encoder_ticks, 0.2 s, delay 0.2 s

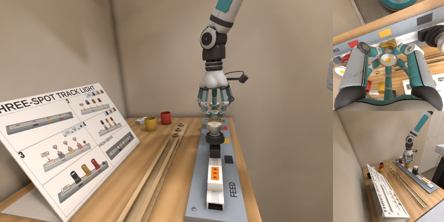R joints 22 25 123 0 32 -52, 462 -162 134, 0 0 -100, 86 50 0, 42, tips 0 -29 145, 27 -9 145, 17 23 145, -17 23 145, -28 -9 145. Torso joints 759. Base. Camera 314 497 318, 45 -86 -25, -89 -45 -8
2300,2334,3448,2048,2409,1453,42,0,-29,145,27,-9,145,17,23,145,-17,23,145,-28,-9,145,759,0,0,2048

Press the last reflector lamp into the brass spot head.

2300,2335,3447,2049,2410,1451,45,0,-31,145,28,-9,146,17,24,145,-18,25,145,-30,-9,145,760,0,0,2048
